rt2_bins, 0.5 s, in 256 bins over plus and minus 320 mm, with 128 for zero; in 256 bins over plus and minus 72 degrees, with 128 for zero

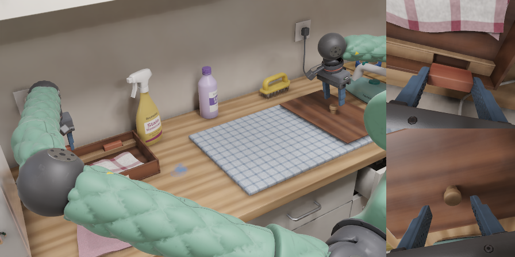R 518 -445 90, -4 -21 -98, 98 -21 0, 58. L 960 409 81, 17 -3 -99, 19 98 0, 62. Base. Camera -119 695 723, 68 -53 -51, -64 -76 -7

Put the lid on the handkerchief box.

0 128 125 113 128 128 128 121 128 128 114 128 128 128 135 128 128 128
